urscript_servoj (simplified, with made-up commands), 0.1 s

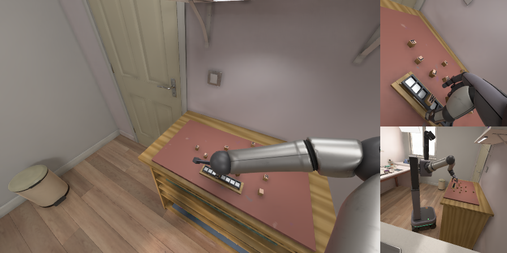R joints 129 40 43 128 -114 -72 120, 452 -131 935, -1 2 -100, 85 -52 -1, 40, tips 13 4 105, 13 75 106, 6 37 62, -8 34 55. Torso joints 760. Base. Head 0 40. Camera 136 -2 1443, 76 0 -64, 0 -100 0
servoj([2.2569, 0.6977, 0.7501, 2.2361, -1.9828, -1.2504, 2.0967])
rq_move(130)
set_thumb([0.013, 0.004, 0.105])
set_index([0.013, 0.075, 0.106])
set_middle([0.006, 0.037, 0.062])
set_ring([-0.008, 0.034, 0.055])
set_torso([0.760])
set_base([0.000, 0.000, 0.0000])
set_head([-0.0004, 0.6995])

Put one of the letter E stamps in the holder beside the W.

servoj([2.2676, 0.7000, 0.7539, 2.2368, -1.9693, -1.2537, 2.0872])
rq_move(129)
set_thumb([0.013, 0.003, 0.105])
set_head([0.0012, 0.6997])
